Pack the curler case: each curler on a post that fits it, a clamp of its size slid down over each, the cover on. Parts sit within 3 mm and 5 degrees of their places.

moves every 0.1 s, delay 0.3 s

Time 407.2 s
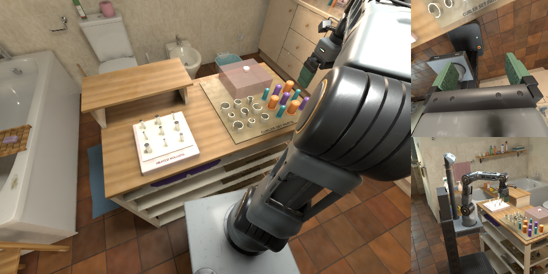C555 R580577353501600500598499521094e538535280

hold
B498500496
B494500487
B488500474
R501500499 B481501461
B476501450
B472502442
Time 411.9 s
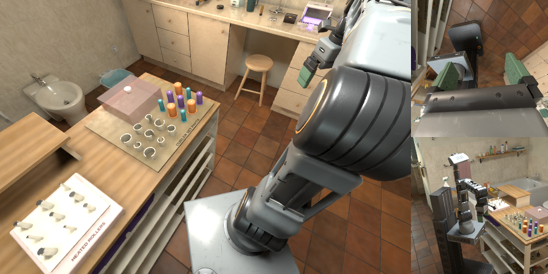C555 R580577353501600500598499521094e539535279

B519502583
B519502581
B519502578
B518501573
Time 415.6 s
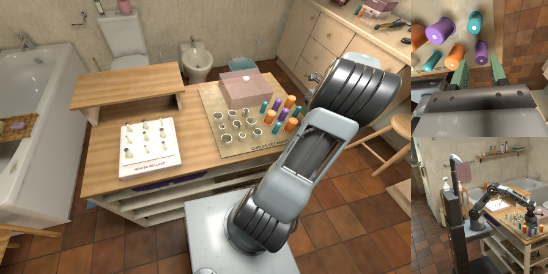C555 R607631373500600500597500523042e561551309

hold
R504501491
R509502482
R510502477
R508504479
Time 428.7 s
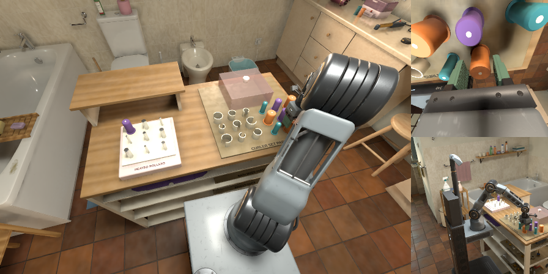C555 R591643368500600500597500524051e555547307

R500500500500500500460
R500500500500500500460
R500500500500500500460
R500500500500500500460
R500500500500500500462
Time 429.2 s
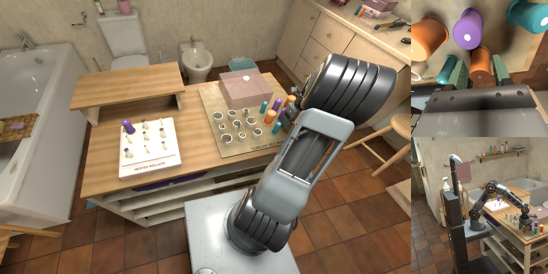C555 R591643368500600500597500524051e555547307

hold
R500497500
R500484500
R498468500
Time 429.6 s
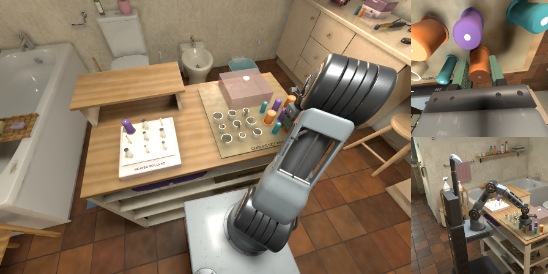C555 R591643368500600500597500524038e555547307

R489457500
R478456500
R464464500
R454475499
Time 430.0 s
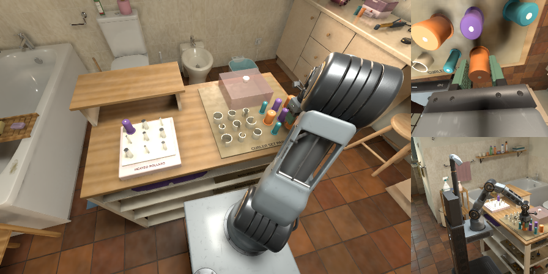C555 R589631368500600501597500524038e551544302

R448484498
R446490498
R445495499
R445498499
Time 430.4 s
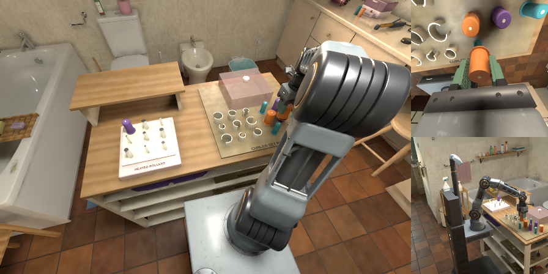C555 R574619367500600501597499524038e544540296

R444499499
R444499498
R444499498499499500500
R444500499
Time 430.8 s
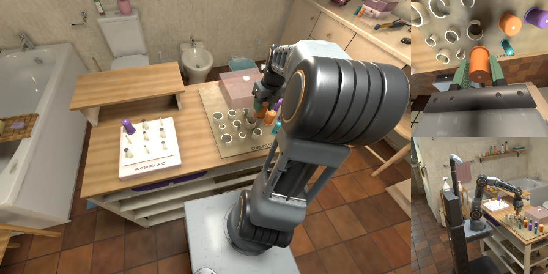C555 R550617367500600501597499524038e537537289

R444500499500500501500
R445500498
R445499498
R444499499
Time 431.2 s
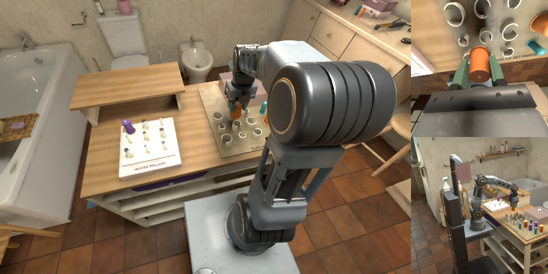C555 R522616366501600500597499524038e531536288

R444500499
R444500499
R444500499
R444500499
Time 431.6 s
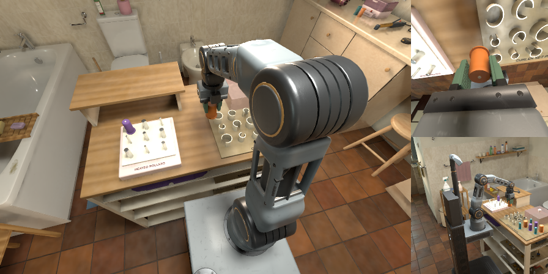C555 R498616365500600500597499524038e525538291

R444500499
R444500499
R444500499
R444501499
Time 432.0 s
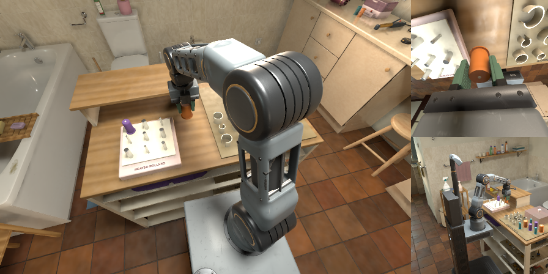C555 R477615365500600500597500524038e519540295

R444503499
R446505499500499500500
R456507500
R468509500
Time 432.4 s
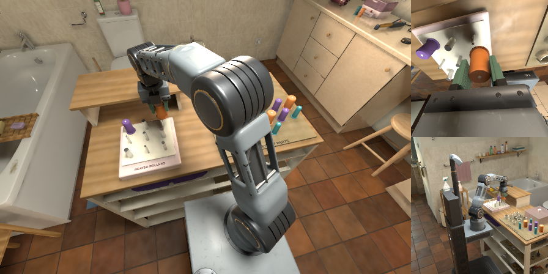C555 R450615364500600500597500524038e505547302

R483507500
hold
hold
hold
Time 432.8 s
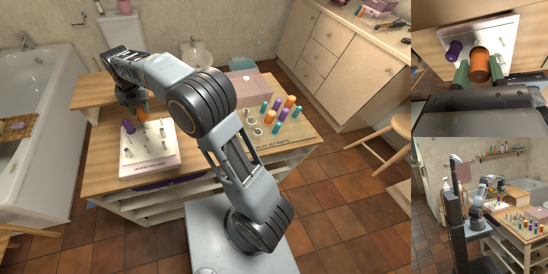C555 R436618364500600500597499525038e496554306

R501506500
R501511500
R500515500
R500517500
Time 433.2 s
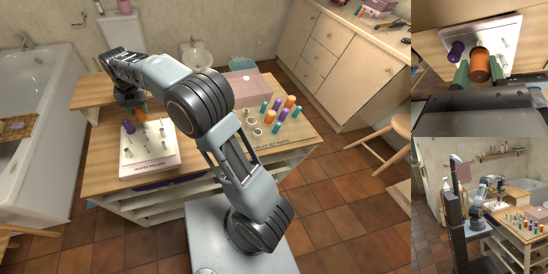C555 R435619364500600500597500525038e496554306

R500522500
R500525500
R500523500
R500518500
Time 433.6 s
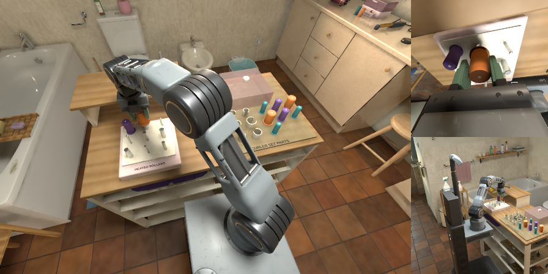C555 R436626364500600500597500525038e495555307

R500509500
hold
hold
R500502501500500500510
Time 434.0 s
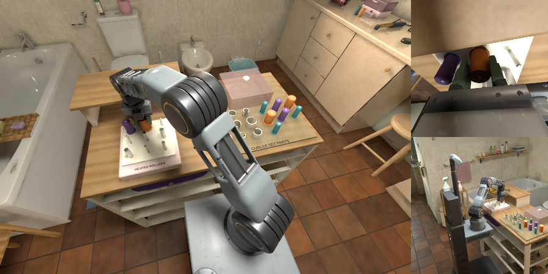C555 R435635364500600501597500525038e493557309

R500502501500500500509
hold
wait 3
R501490500
R500475500
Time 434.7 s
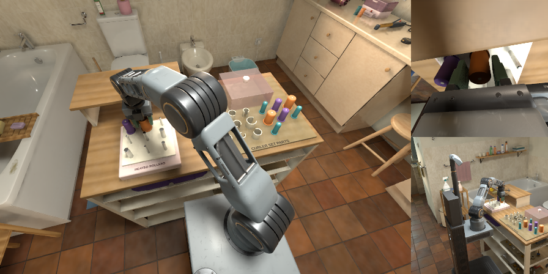C555 R435635364500600500597500525047e493557309

R504463500
R511458500
R525466500
R541483500
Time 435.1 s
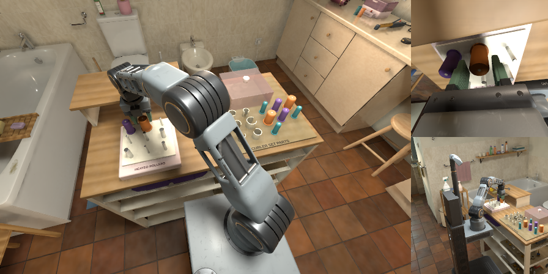C555 R436626364500600501597500525047e495555307

R552496500
R555502500
R554504499
R554505500
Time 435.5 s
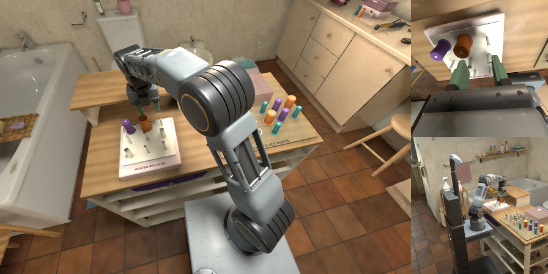C555 R452617364500600501597500525047e506546302

R554505500
R554505500
R554504500500501500500
R554505500
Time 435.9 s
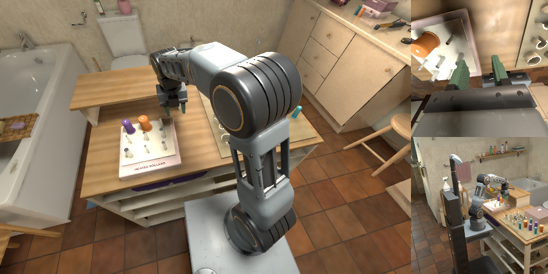C555 R473618364500600501597500525047e515541297

R554505500
R554505500
R555505500
R555505500
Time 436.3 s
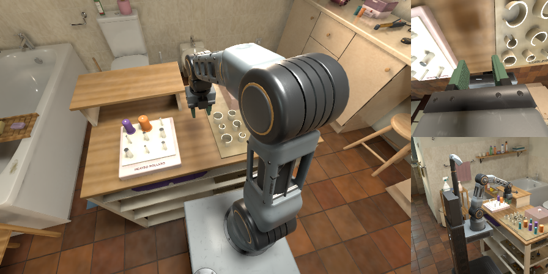C555 R497621364499600500597501524047e524538292

R554505500
R554505501
R554505501
R554505501
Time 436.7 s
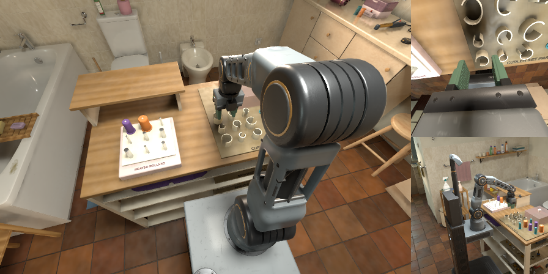C555 R524623363499600500597501524047e531536288

R554505500
R555506501
R555508501
R554510501
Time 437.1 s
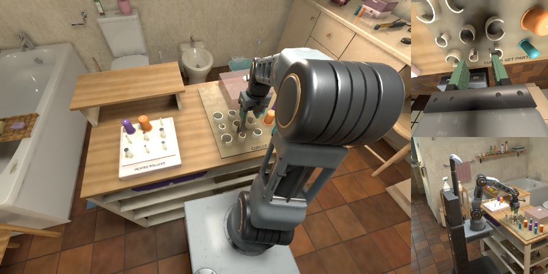C555 R547625363499600500597501524047e536537289

R547511501
R535514501
R521512501
R509506501
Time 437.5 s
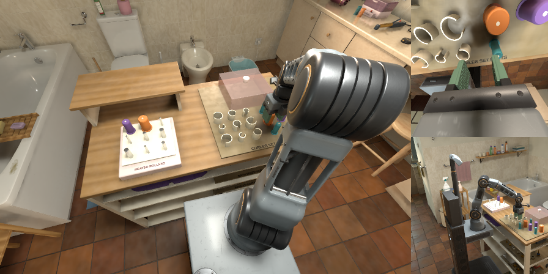C555 R569629363499600500597501524047e542539294

R502501500
hold
hold
R500512500500501500488
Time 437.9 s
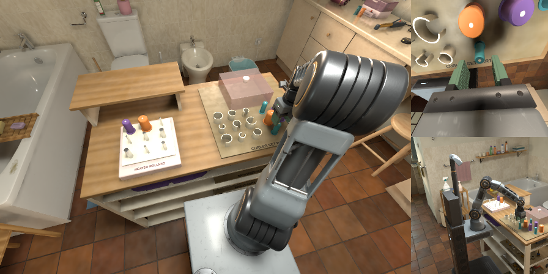C555 R575632363500600500597500524047e545540297

R500523501
R500526501500500500500
R500521500
R500512500
R500504500
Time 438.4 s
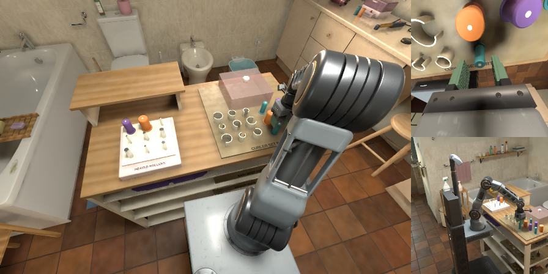C555 R575637363500600500597500523043e546541299

hold
hold
R500500500500500500466
hold
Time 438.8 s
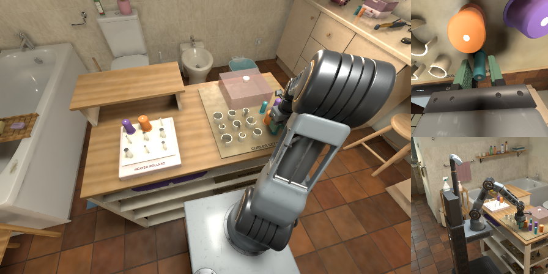C555 R575643364500600500597500524035e547543302

hold
hold
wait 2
R499497500
R492486500
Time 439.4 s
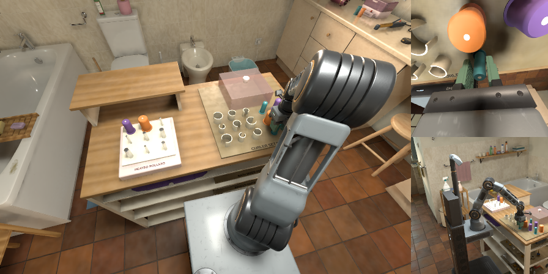C555 R575643364500600500597500524023e547543302

R484475501
R470472501
R459475502
R452481502
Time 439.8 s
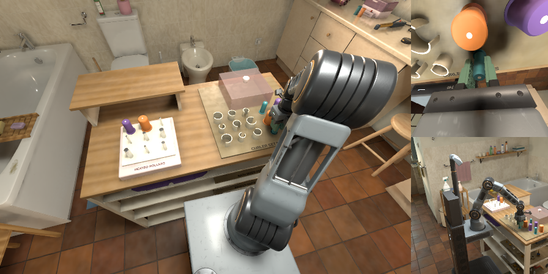C555 R574641364500600500597500524022e546542300

R449485502
R448489502
R448491502
R448492502
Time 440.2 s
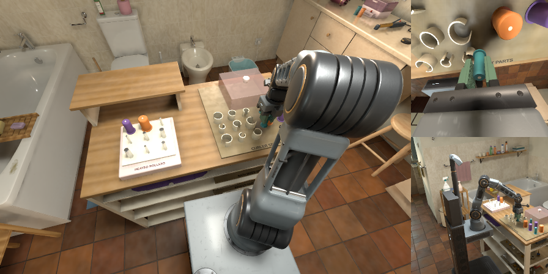C555 R554629364501600500597499524022e537538292

R447493502
R447493502
R447493502
R447494502
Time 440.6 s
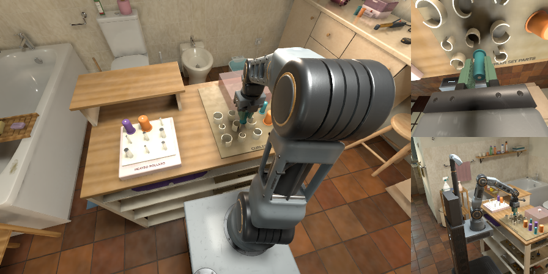C555 R532625365501600500597499524022e532537290

R447494502
R447494502
R447494502499499500500
R447494503
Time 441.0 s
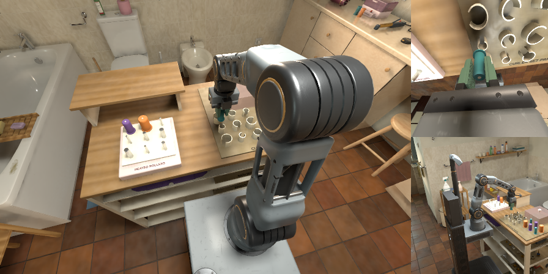C555 R508622366500600501597499524022e527538291

R447494503500500501500
R447495502
R447495502
R447497502
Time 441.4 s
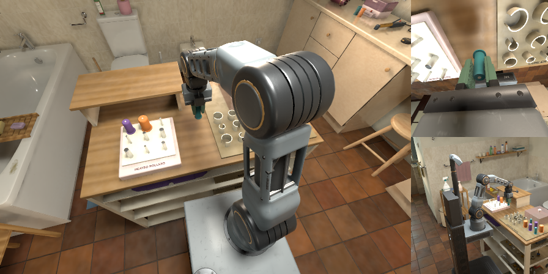C555 R485619367501600500597499524022e519540296

R449499502
R458502502
R470505502
R484505501
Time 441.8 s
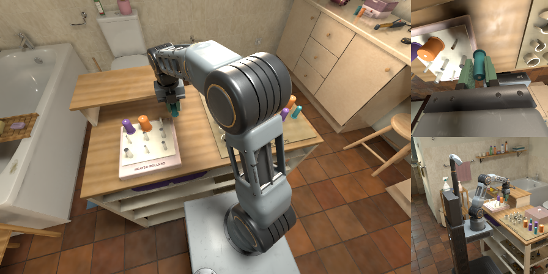C555 R465617367500600500597500524022e512544301

hold
hold
hold
R500506500
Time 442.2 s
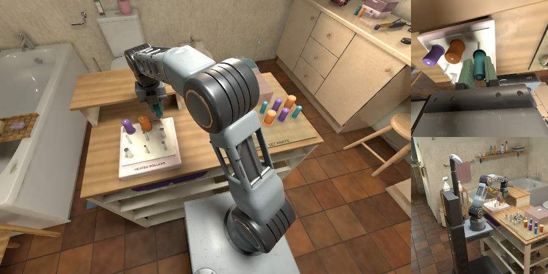C555 R452618368500600500597500524022e504549305

R501511500
R501515500
R500517500
R500522500
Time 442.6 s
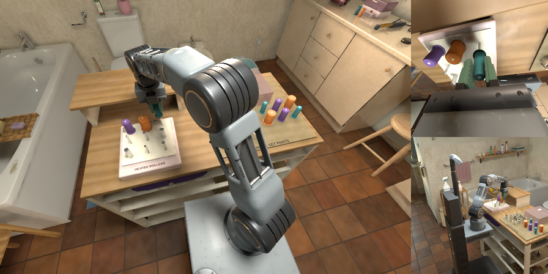C555 R451620368500600500597500524022e504549305

R500526500
R500523500
R500517500
R500510500
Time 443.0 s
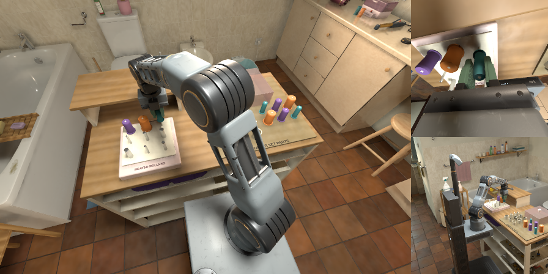C555 R452629368500600500597500524022e502551307

hold
hold
R500501500500500500513
hold
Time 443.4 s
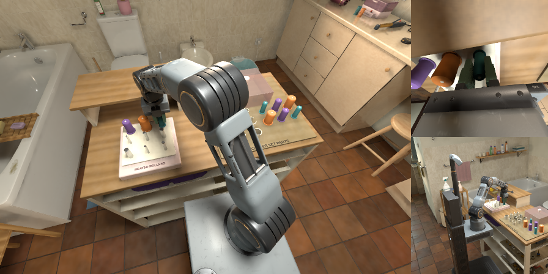C555 R451635368500600500597500524022e501552308

hold
hold
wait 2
R500491500
R500475501
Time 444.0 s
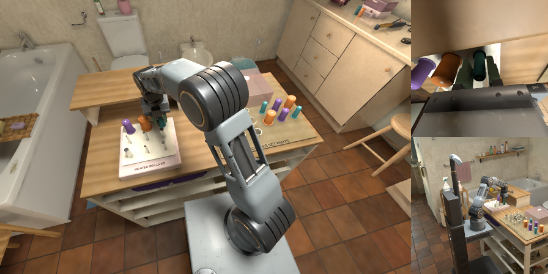C555 R452635368500600500597500524035e501552308

R505462501
R512458502
R526467504
R542483506
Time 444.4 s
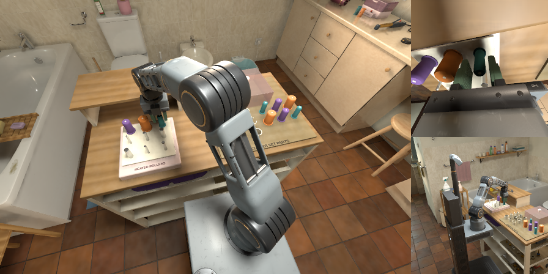C555 R452628368500600500597500524035e504549306

R552496506
R554502507
R554504507
R555505507
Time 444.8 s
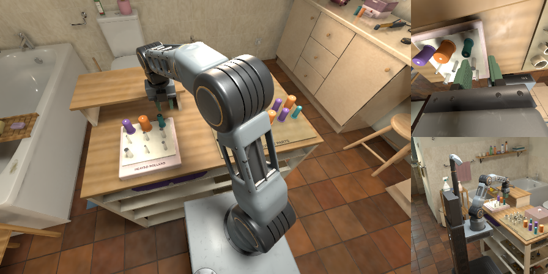C555 R466617370499600500597500524035e513544302

R555505507
R554504507
R554504507
R554505507
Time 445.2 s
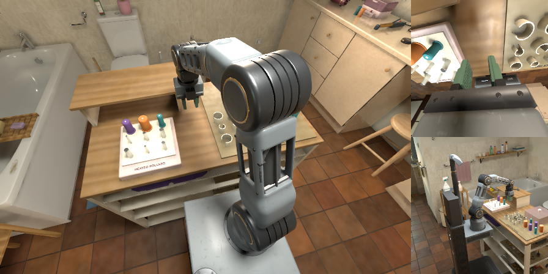C555 R487618372499600500597501524035e520541299

R554505507
R554505507
R555504508
R555504508
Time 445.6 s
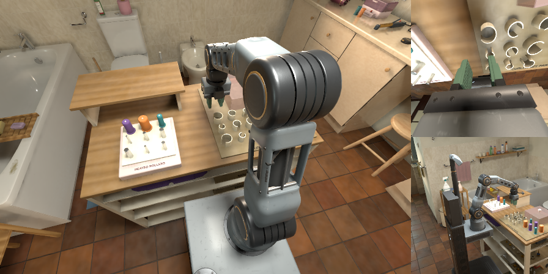C555 R510620375499600500597501524035e527540298

R554505508
R554505508
R554505508
R555505507
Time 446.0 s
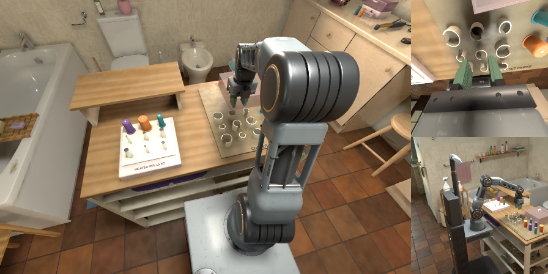C555 R537622379499600500597501524035e535541301

R555505508
R554505508
R554506508
R554506508
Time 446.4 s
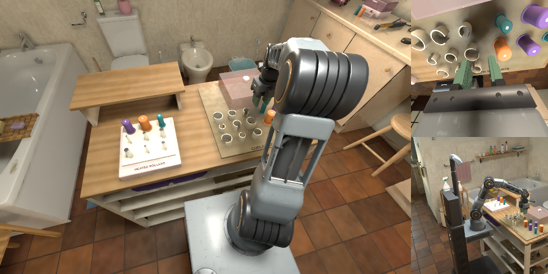C555 R558624381500600500597500524035e541543305

R554507508
R554509508
R547512507
R535514505
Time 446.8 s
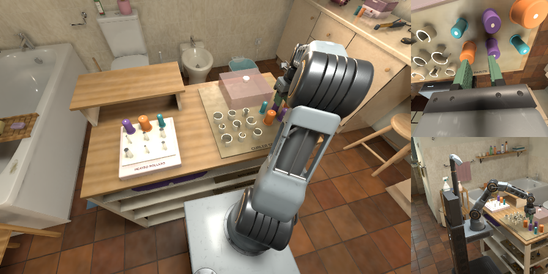C555 R585626385500600500597500524035e553550313

R521512504
R509506502
hold
hold
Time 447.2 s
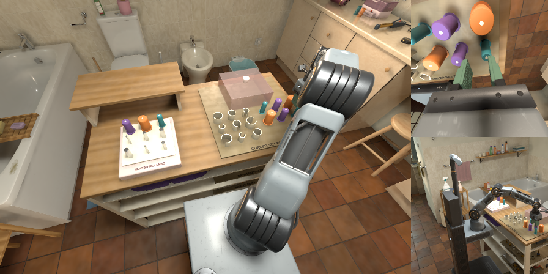C555 R603631387500600500597500524035e562558318

hold
R500512500
R500523500
R500525500
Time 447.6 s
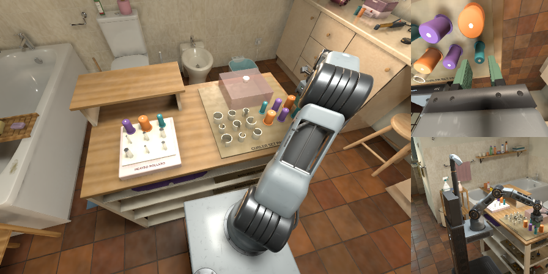C555 R604632387500600500597500524035e562558318

R499521499
R499512499
hold
R500500500
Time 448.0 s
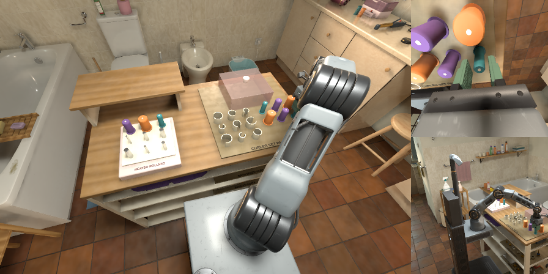C555 R604641387500600500597500524035e563561320

hold
R500500500500501500466
hold
hold
hold
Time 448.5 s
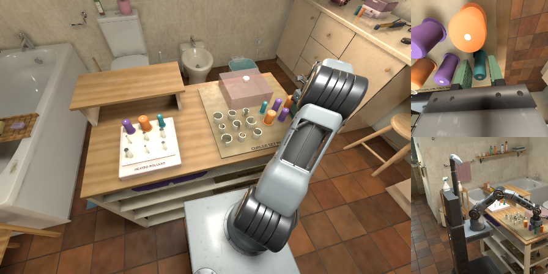C555 R604643387500600500597500524035e563561321

hold
hold
R500497500
R500483500
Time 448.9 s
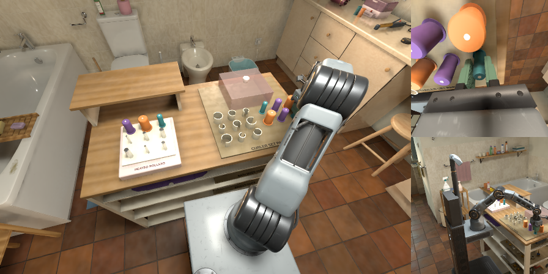C555 R604643387500600500597500523022e563561321

R498466500
R488456498
R476456495
R463465491
